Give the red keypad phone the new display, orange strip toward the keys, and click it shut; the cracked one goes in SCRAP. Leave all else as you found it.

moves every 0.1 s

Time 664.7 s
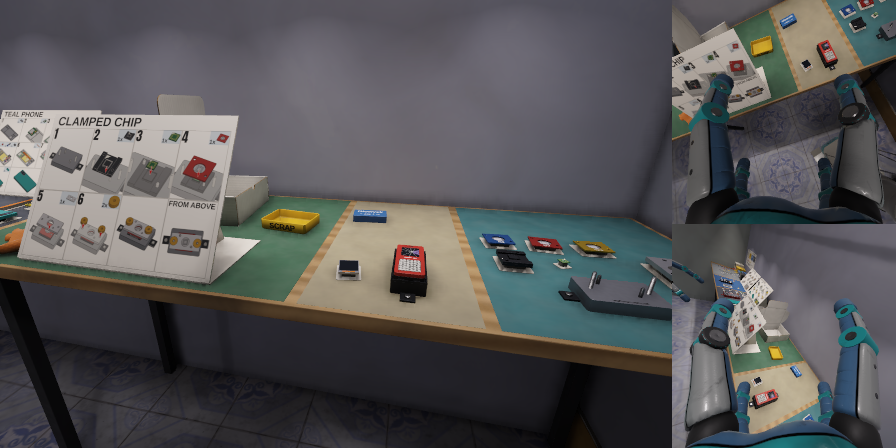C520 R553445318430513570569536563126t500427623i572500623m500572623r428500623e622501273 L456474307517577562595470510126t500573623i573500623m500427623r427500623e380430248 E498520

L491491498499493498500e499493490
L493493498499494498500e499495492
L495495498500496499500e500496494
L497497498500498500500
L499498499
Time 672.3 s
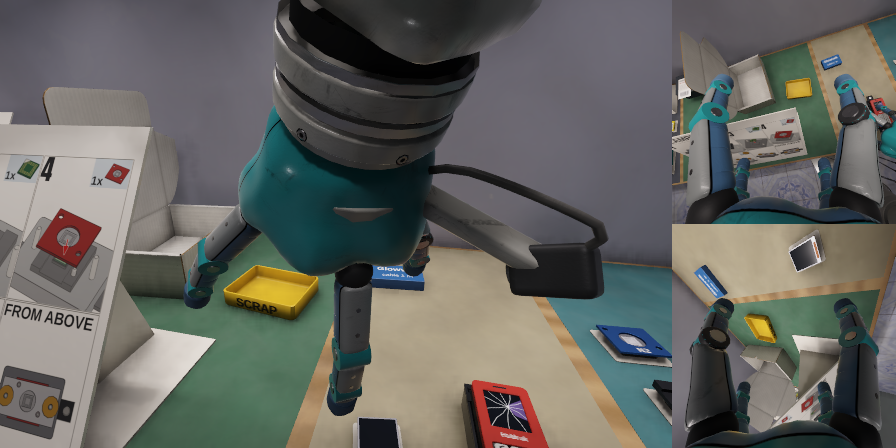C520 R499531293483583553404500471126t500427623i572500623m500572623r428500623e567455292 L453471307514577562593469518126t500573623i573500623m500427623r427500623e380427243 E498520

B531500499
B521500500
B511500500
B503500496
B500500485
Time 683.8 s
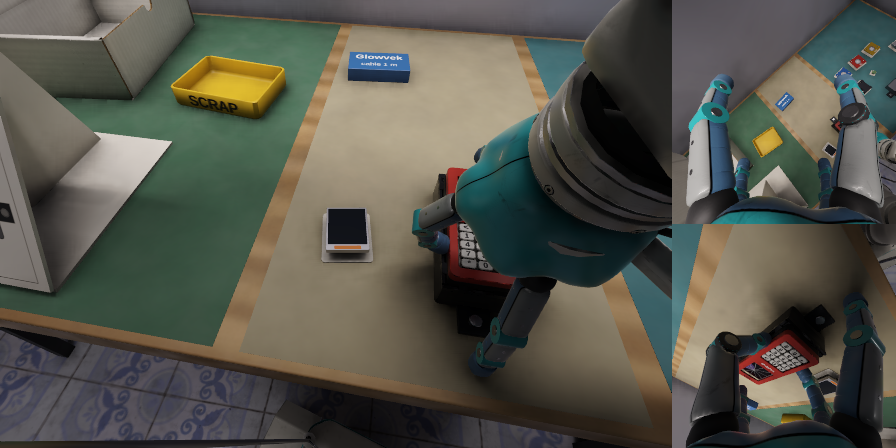C552 R529552278505595531401500517042t500473622i580500620m500529623r422500622e590466264 L496457323541577550591468474126t500573623i573500623m500427623r427500623e402413299 E524552

Rr508500503
hold
hold
Rr501500499
Rr506500501
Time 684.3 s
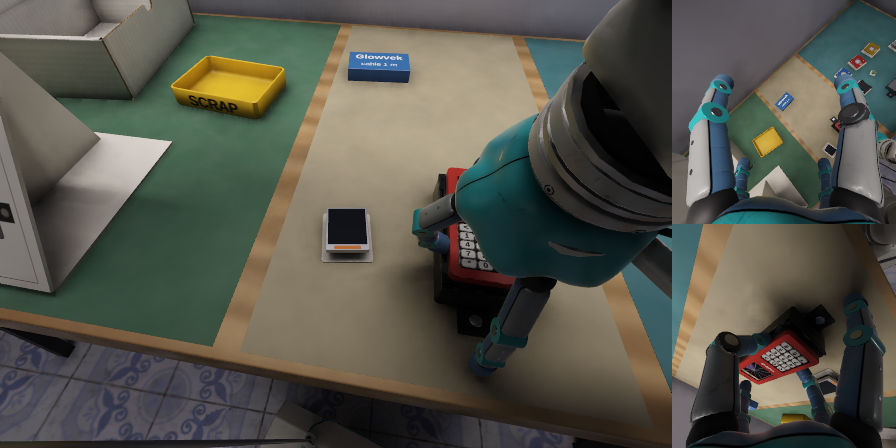C552 R529552278505595531401500517042t500473622i580500620m500529623r430500624e590466264 L496457323541577550591468474126t500573623i573500623m500427623r427500623e402413299 E524552

Rr507500501
Rr509500502
Rr508500501
Rr507500501
Rr506500500
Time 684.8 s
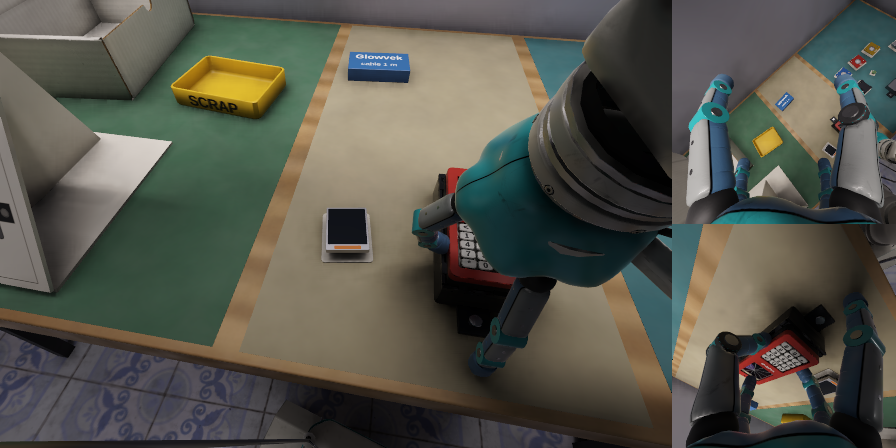C552 R529552278505595531401500517042t500473622i580500620m500529623r441500626e590466264 L496457323541577550591468474126t500573623i573500623m500427623r427500623e402413299 E524552

hold
hold
Rr505500499
Rr505500499
Rr505500499
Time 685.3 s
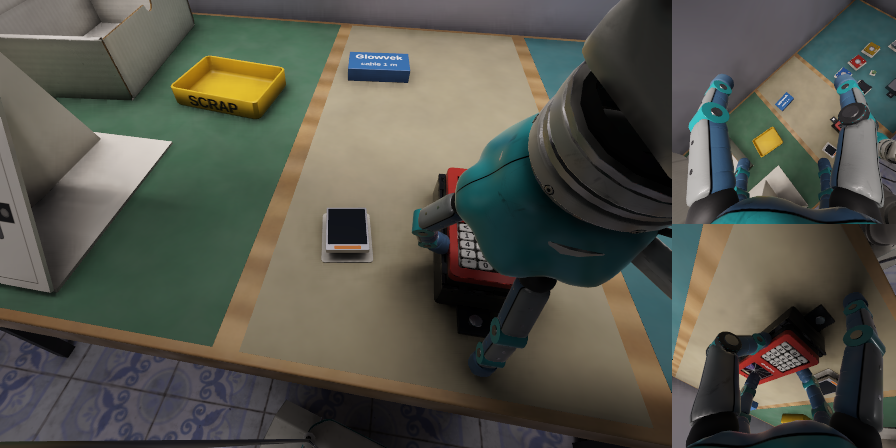C552 R529552278505595531401500517042t500473622i580500620m500529623r448500625e590466264 L496457323541577550591468474126t500573623i573500623m500427623r427500623e402413299 E524552

Rr505500499
Rr505500499
Rr505500499
hold
hold
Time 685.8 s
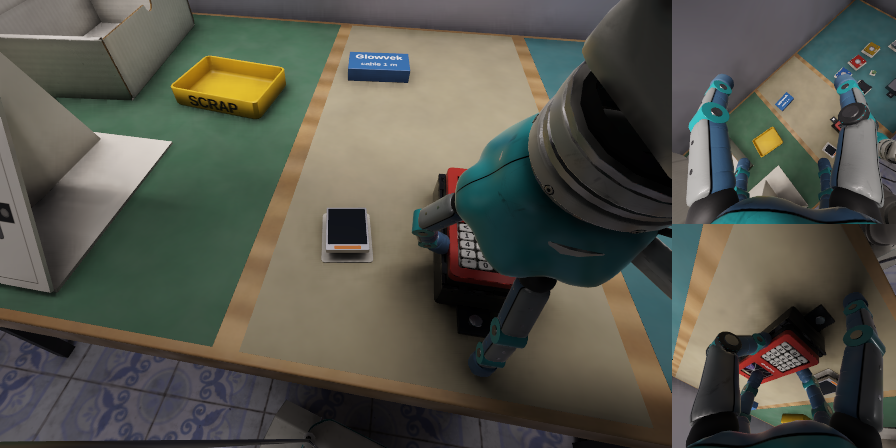C552 R529552278505595531401500517042t500473622i580500620m500529623r455500624e590466264 L496457323541577550591468474126t500573623i573500623m500427623r427500623e402413299 E524552

hold
R500501500495500501500
R500502500490500502500
R500505500488500502500 L500499499
R500507500488500501500
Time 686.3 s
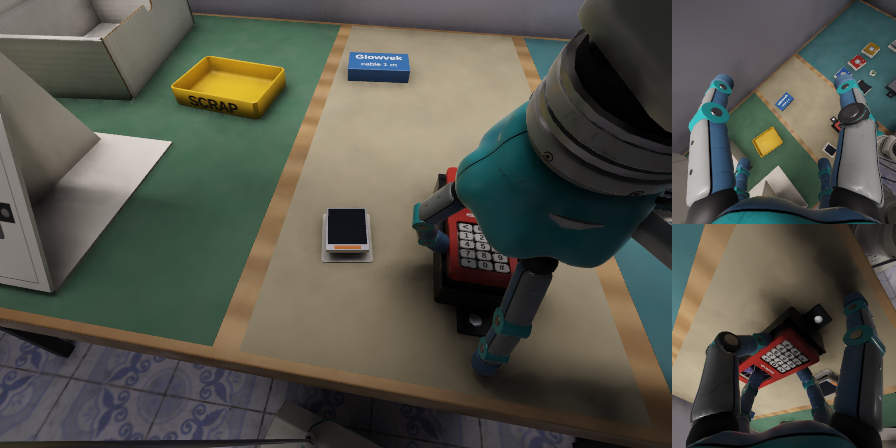C552 R529552278503598520401500517042t500473622i580500620m500529623r455500623e591465263 L496457323541577550591468474126t500573623i573500623m500427623r427500623e402413300 E524552

R500508500488500502500
R500510499487500502500
R501510499487499502500r504500503
R501510499487499502500r507500504
R500511499489500502500r507500504
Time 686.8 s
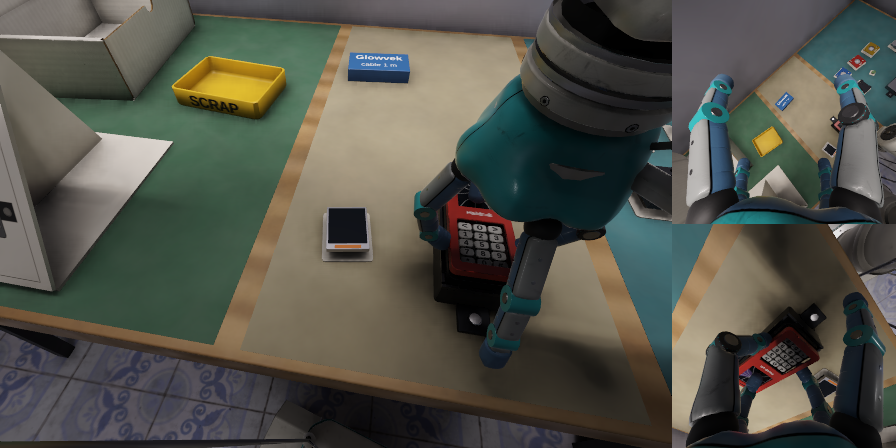C552 R529551279501600506401501516041t500473622i580500620m500528623r454500620e592465263 L496457323541576550591468474126t500573623i573500623m500427623r427500623e402413300 E524552

hold
hold
hold
hold
hold
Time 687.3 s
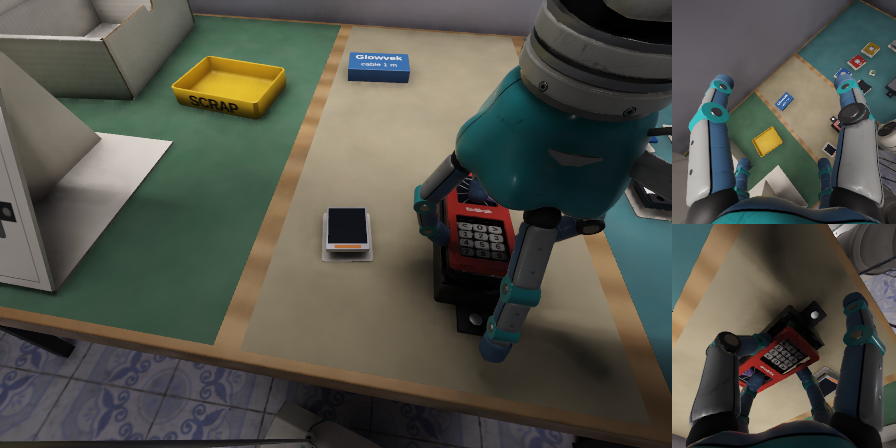C552 R529551279501600504401500517041t500473622i580500620m500528623r456500620e592465263 L496457323541577550591469474126t500573623i573500623m500427623r427500623e402413300 E524552

hold
hold
hold
hold
hold
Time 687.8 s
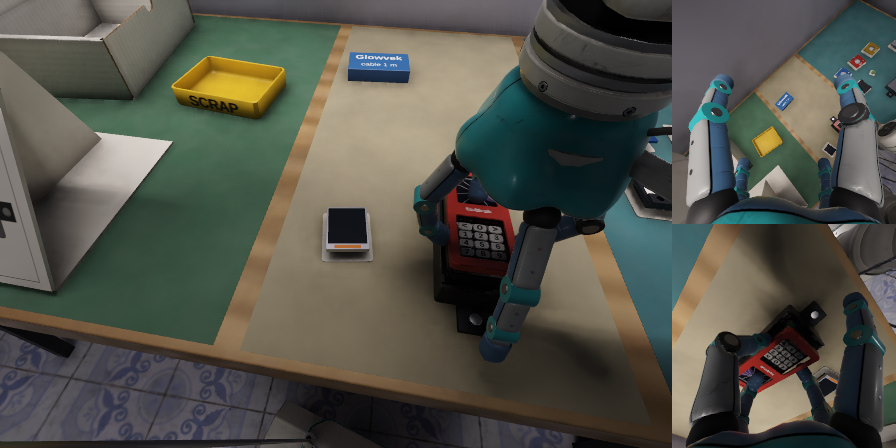C552 R529551279501600504401500517041t500473622i580500620m500528623r456500620e592465263 L496457323541576550591469474126t500573623i573500623m500427623r427500623e402413300 E524552

hold
hold
hold
hold
hold
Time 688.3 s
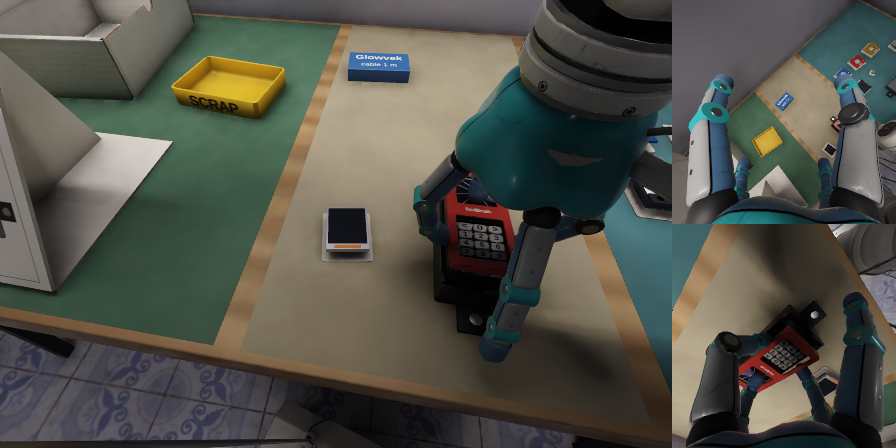C552 R529551279501600504401500517041t500473622i580500620m500528623r457500620e592465263 L496457323541576550591468474126t500573623i573500623m500427623r427500623e402413300 E524552

R501507496496499500500
R501502496500499500500
R500499497504500499500r499500503e498495501
R500497498508500498500r497500502
R499494498512500498500r495500501
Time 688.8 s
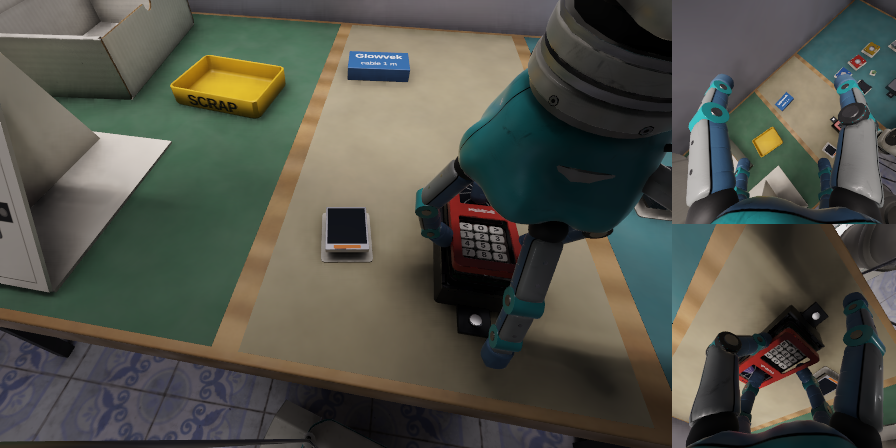C552 R529550278503599513401501516041t500473622i580500620m500528623r456500624e591462263 L496457323540577550591469474126t500573623i573500623m500427623r427500623e402413299 E524552

R499490497514500498500r498500500
R499487497512500499500r500500499
R499486498508500499500r502500499
R500490500504500499500
hold
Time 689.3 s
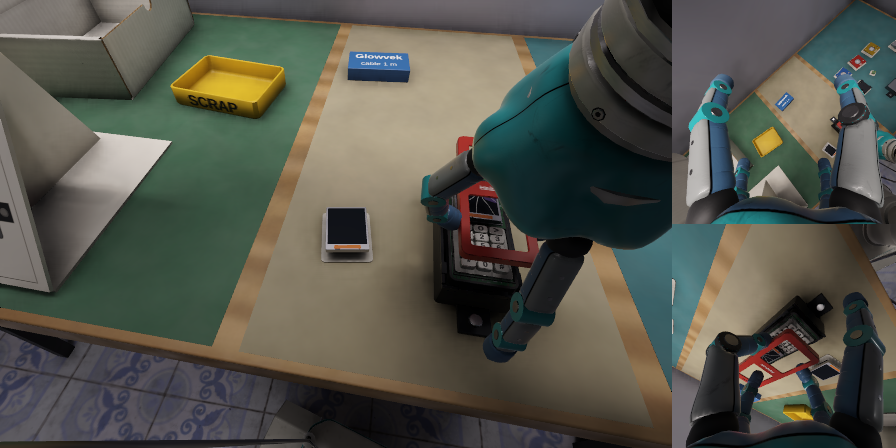C552 R529545278505595531401500516041t500473622i580500620m500528623r455500623e590459264 L496457323541577550591468474126t500573623i573500623m500427623r427500623e402413299 E524552

R500498499
hold
Rr488500500
Rr489500500
Rr483500498
Rr483500497
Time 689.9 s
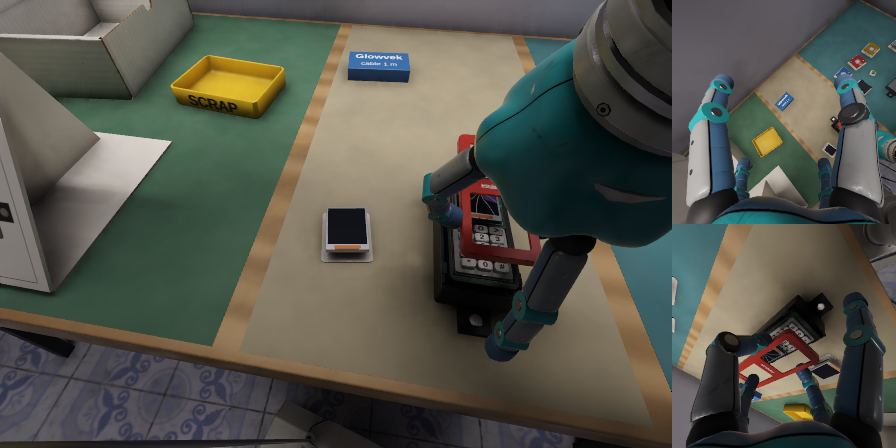C552 R529544278506595531401500516041t500473622i580500620m500528623r445500623e590458264 L496457323541577550591468474126t500573623i573500623m500427623r427500623e402413299 E524552

Rr483500496
Rr483500495
Rr484500493
Rr486500494
Rr489500495
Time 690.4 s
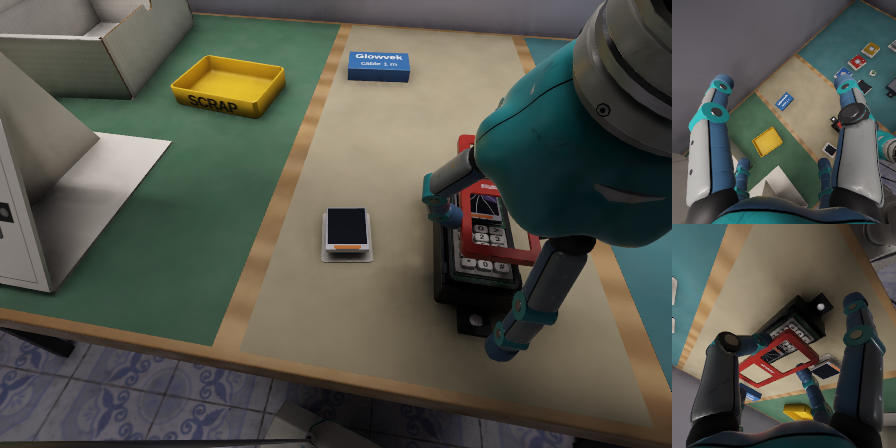C552 R529544278506595531401500516041t500473622i580500620m500528623r420500616e590459264 L496457323540577550591469474126t500573623i573500623m500427623r427500623e402413299 E524552

Rr493500497
hold
hold
Li501500499r499500499
Li507500497r493500497
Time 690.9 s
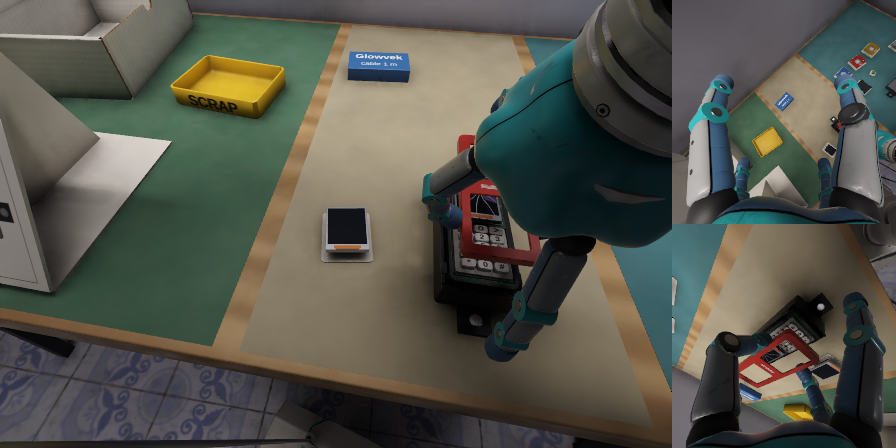C552 R529544278506595531401500516041t500473622i580500620m500528623r414500613e590459264 L496457323540577550591469474126t500573623i573500623m500427623r427500623e402413299 E524552

Li514500493r486500493
Li514500492r486500492
Li513500491r487500491
Li511500492r489500492
hold
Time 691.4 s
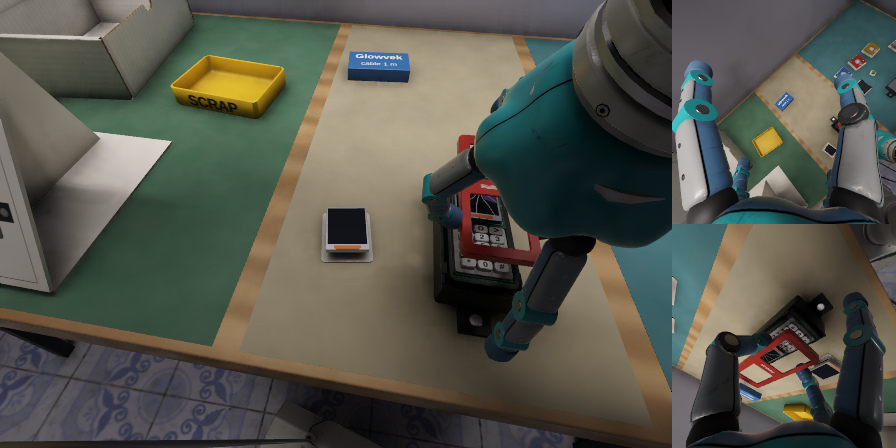C552 R529544278506595531401500516041t500473622i580500620m500528623r413500613e590459264 L496457323541577550591469474126t500573623i590500613m500427623r410500613e402413299 E524552

Li505500496r495500496
Li503500497r497500497
R503494502501500500500 Lt500492500i502500498m500509500r498500498
R510485506503500500500 Lt500488500m500512500
R520481511506500501500 L503506497498500501500t500489500m500511500
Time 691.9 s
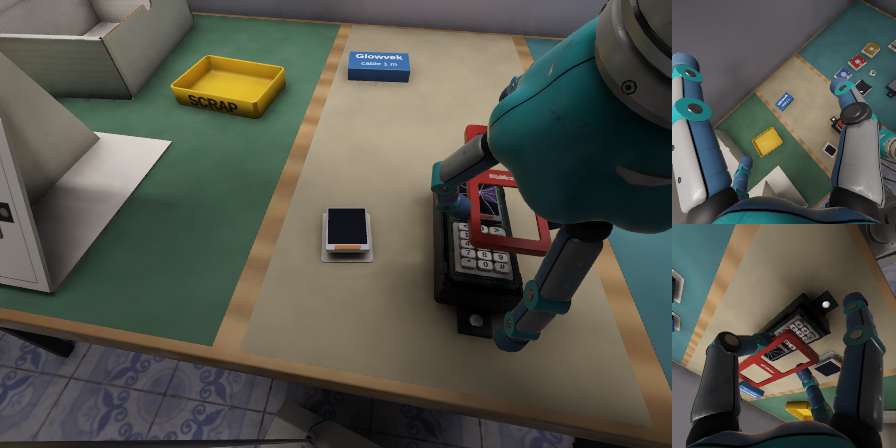C552 R531542279506594532401500516041t500473622i580500620m500528623r413500613e592456263 L496457323541577550591468474117t500566624i596500609m500435624r404500609e402413299 E524552

R532483517509499501500 L508518493496500503500t500491499m500510499
R540486522510499501500 L514529489494500505500t500493500m500511500
R542486523511500501500 L518538486493500506500t500495500m500511500
R542485522511500501500e534489473 L519542485492500507500t500495500m500512500e537501515
R542484520511500501500e532488471 L519543484491500507500t500494500m500512498e540503514
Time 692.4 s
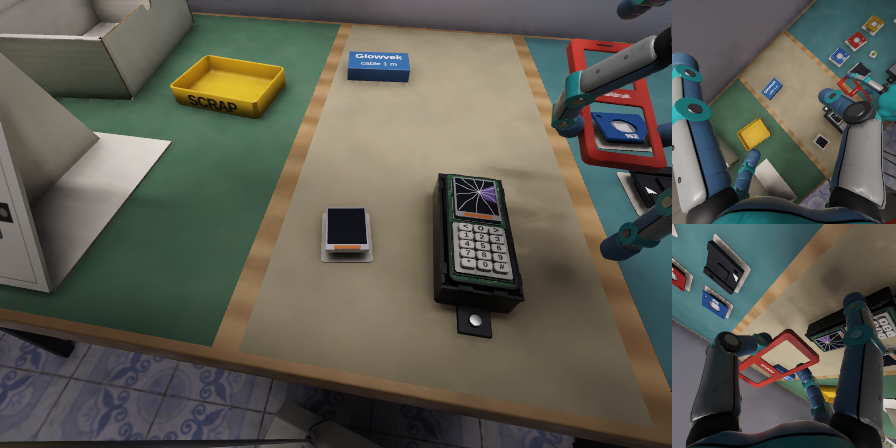C552 R549535290503588547401495516041t500473622i580500620m500528623r413500613e610450251 L502472318534584542594474477093t500555623i596500608m500449623r404500608e416413306 E524552

R542481518509500499500 L520542484491500507500t500493500m500512495e541507515
R541478515506500497500 L520543485491500507500t500492500m500512491e542511515
R541477513504501496500 L519543485491500507500t500492500m500513490e542514514
R540476509504502495500 L519543484491500507500t500492497m500504495e541518513
R536481502505502495500 L519543484492500506500t500491494m500504496e541522511
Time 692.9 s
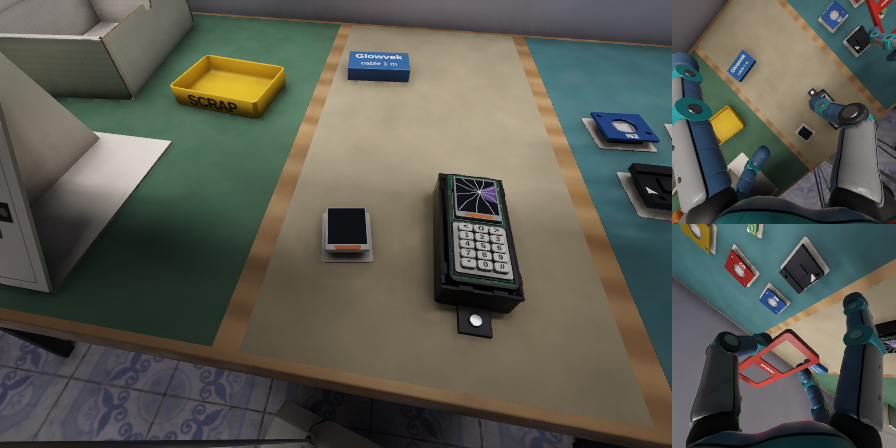C552 R574523300508580559401498516041t500473622i580500620m500528623r413500613e622441235 L514498308520595525597484481061t500543623i596500608m500469613r404500608e439420313 E524552

R530490496505502496500 L519543485492500506500t500490491m500502498e540525509
R520496494504501497500 L519542485492501507500t500489491m500500499e539528507
R509498496 L519543485491501507500t500490497i499500502m500508496r501500502e538531505
L519543485491500506500t500503502i501500500m500501500r499500500
L519542486492500506500t500502500
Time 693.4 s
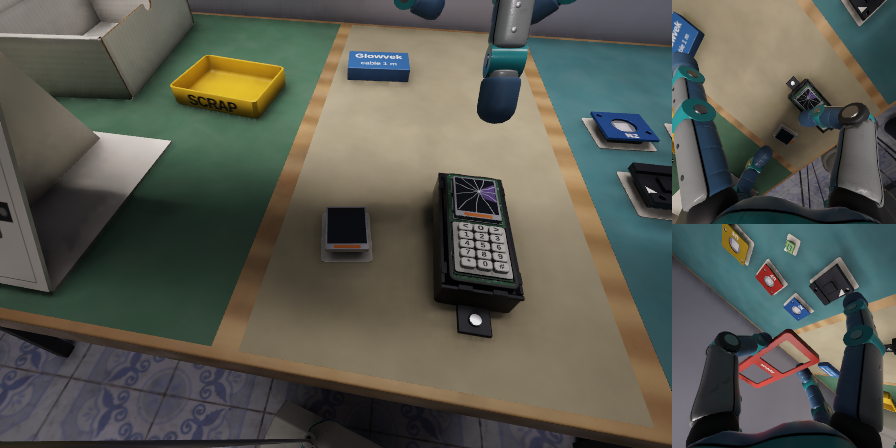C552 R583520298512577563402501517041t500473622i580500620m500528623r413500613e626440228 L524523300508599509598494483043t500529615i596500609m500473610r404500609e460435317 E524552

L517540487493500506500t500500496
L514537489494500505500t500496496m500502499
L509532492496500503500t500493497i497500502m500511495r503500502
L504527496t500501500i499500500m500501499r501500500
L501518499t500501500i501500500m500497501r499500500
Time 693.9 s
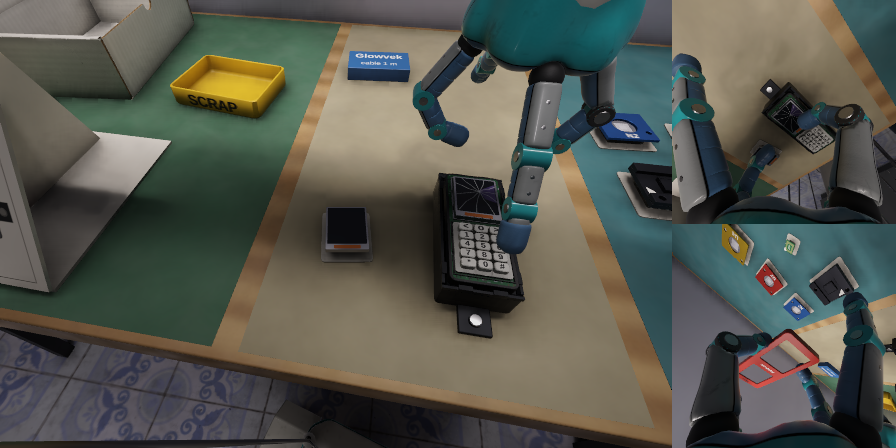C552 R583520298512577563402502517041t500473622i580500620m500528623r413500613e626440228 L531542295499600500599501483036t500527611i594500610m500477609r406500610e472452316 E524552

L499508499
hold
Lm500498501
hold
L500501496
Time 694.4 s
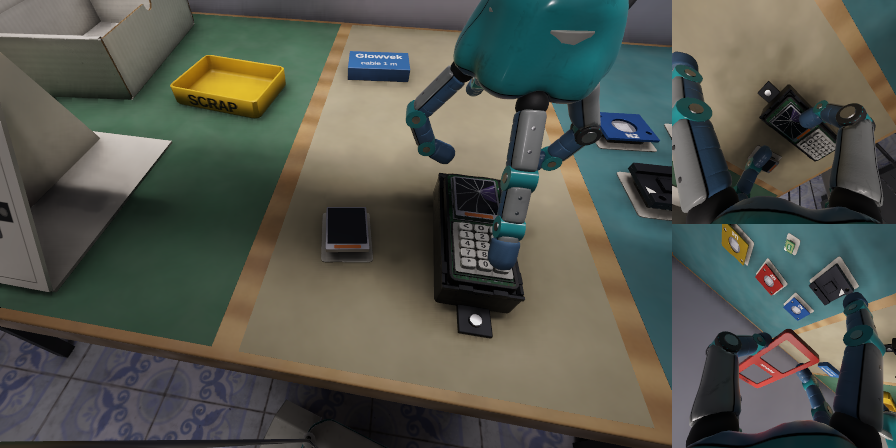C552 R583520298512577563402502517041t500473622i580500620m500528623r413500613e626440229 L531545295500600500599500483045t500529611i596500608m500471611r404500608e472454316 E524552

L500505490
L500509488
L500511493
L500510498
L500508499
